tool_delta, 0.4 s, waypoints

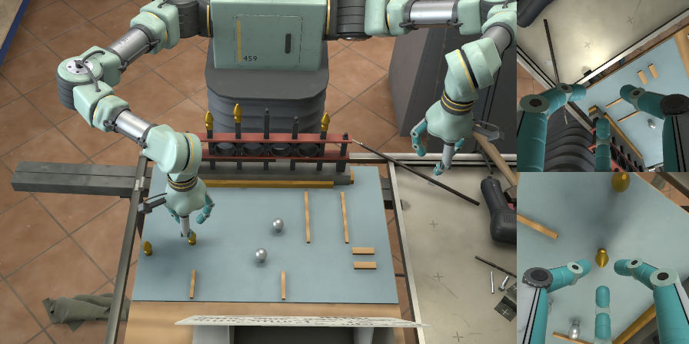R -151 1083 747, 0 100 0, 2 0 100, 32, tips 0 -24 147, 21 12 147, -21 12 146. L 371 912 795, 0 100 0, -8 0 -100, 46, tips 0 31 147, 27 -15 147, -27 -15 146. Base. Camera 1186, 0 77 64, 100 0 0

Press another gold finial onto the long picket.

R502501551500500499501t500502500i498499500m501499500 L500500500500500500500t500500500i500500500m500500500 B500500500
